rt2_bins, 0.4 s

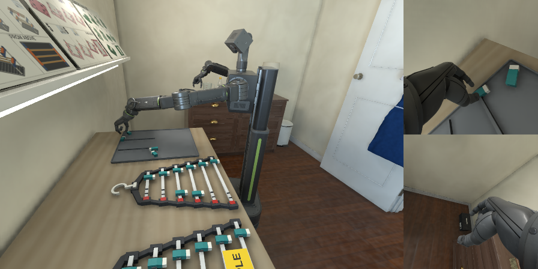R 379 -412 223, 0 -1 -100, 96 -26 0, 36, tips 13 6 105, 12 72 106, 5 36 62, -8 34 56, -18 33 50. L 731 275 53, 0 -1 -100, -97 -24 0, 8, tips 13 -25 103, 13 -54 104, 5 -37 62, -8 -34 55, -18 -33 50. Base. Camera 161 1213 523, 9 -90 -42, -99 -12 4

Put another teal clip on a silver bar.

0 128 128 128 128 128 128 141 128 128 128 128 128 128 128 128 128 128 128 128 128 128 128 128 128 127 128 128 128 208 128 128 128 128 128 128 128 128 128 128 128 128 128 128 128 128 128 128
